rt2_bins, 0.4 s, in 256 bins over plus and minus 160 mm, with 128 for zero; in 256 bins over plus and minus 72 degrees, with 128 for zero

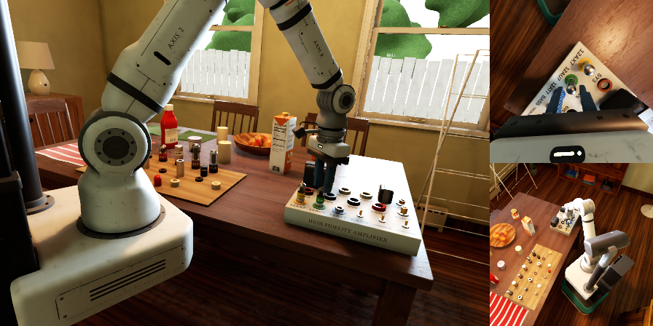R 513 -167 113, 0 0 -100, 36 93 0, 31. Base. Camera -117 -536 400, 65 69 -32, 74 -67 6

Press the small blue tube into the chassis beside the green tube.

0 112 174 143 128 128 128 171 128 128 128
